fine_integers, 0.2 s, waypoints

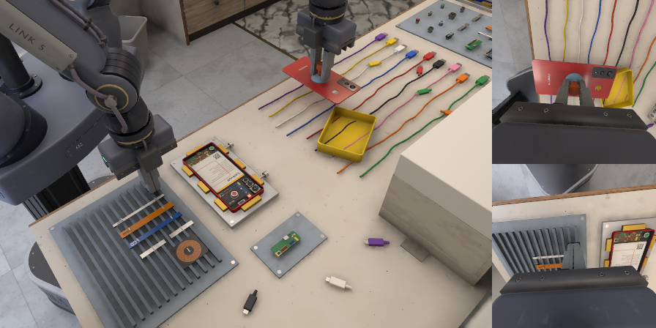R 389 -124 832, 0 0 -100, 46 89 0, 0. L 593 235 879, 0 0 -100, 89 -46 0, 18. Camera 738 -457 1372, -29 60 -75, 92 39 -5
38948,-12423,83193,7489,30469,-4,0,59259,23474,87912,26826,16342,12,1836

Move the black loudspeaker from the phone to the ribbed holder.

38907,-12440,82735,7498,30472,1,1500,59240,23473,87939,26832,16342,16,32
